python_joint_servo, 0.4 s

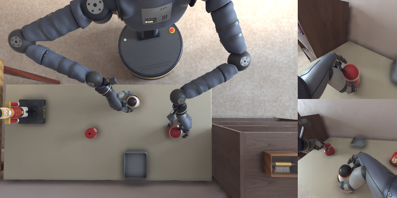R joints 75 82 -95 134 -142 29 -79, 448 -191 97, 10 67 -73, 99 -15 0, 43, tips 15 7 125, 15 86 126, 6 43 74, -10 40 66, -22 39 60. L joints 70 20 -86 95 19 -80 138, 641 3 61, 45 -46 -77, -71 -70 0, 54, tips 15 0 124, 15 -94 125, 6 -43 75, -10 -40 66, -21 -39 59. Torso joints 604. Base. Camera 483 -102 1088, -3 0 -100, 20 98 -1
right.servo_j([1.301, 1.438, -1.663, 2.346, -2.474, 0.510, -1.373])
right.gripper.move(0.043)
right.move_thumb(0.015, 0.007, 0.125)
right.move_index(0.015, 0.086, 0.126)
right.move_middle(0.006, 0.043, 0.074)
right.move_ring(-0.010, 0.040, 0.066)
right.move_little(-0.022, 0.039, 0.060)
left.servo_j([1.222, 0.351, -1.503, 1.650, 0.338, -1.392, 2.408])
left.gripper.move(0.054)
left.move_thumb(0.015, 0.000, 0.124)
left.move_index(0.015, -0.094, 0.125)
left.move_middle(0.006, -0.043, 0.075)
left.move_ring(-0.010, -0.040, 0.066)
left.move_little(-0.021, -0.039, 0.059)
torso.move(0.604)
base.move(0.000, 0.000, 0.000)

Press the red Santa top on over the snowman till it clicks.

right.servo_j([1.298, 1.438, -1.663, 2.346, -2.483, 0.508, -1.369])
right.gripper.move(0.037)
right.move_thumb(0.015, 0.011, 0.125)
right.move_index(0.015, 0.082, 0.126)
right.move_middle(0.006, 0.043, 0.075)
right.move_ring(-0.010, 0.040, 0.067)
right.move_little(-0.021, 0.039, 0.060)
left.gripper.move(0.046)
left.move_thumb(0.015, -0.005, 0.124)
left.move_index(0.015, -0.088, 0.125)
